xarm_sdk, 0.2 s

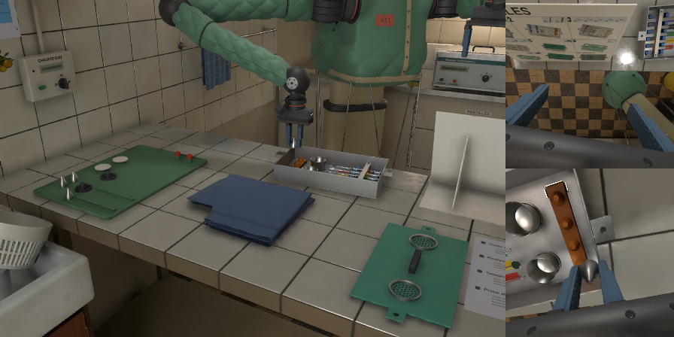R 376 -440 81, 1 0 -100, -63 -78 0, 25. L 658 4 397, 0 0 -100, -81 -59 0, 110. Base. Camera 1708 -849 589, -90 18 -40, 20 98 0
right.set_servo_cartesian([376.2, -440.4, 81.0, -180.0, -0.3, -38.7])
right.set_gripper_position(192)
left.set_servo_cartesian([657.6, 3.8, 396.7, 180.0, 0.2, -53.7])
left.set_gripper_position(850)
base.move(0.0, 0.0, 0.0)

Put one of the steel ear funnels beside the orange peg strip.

right.set_servo_cartesian([377.6, -418.4, 78.5, -180.0, -0.3, -36.7])
right.set_gripper_position(0)
left.set_servo_cartesian([657.2, 3.7, 397.0, 180.0, 0.1, -53.7])
base.move(0.1, 0.0, 0.0)
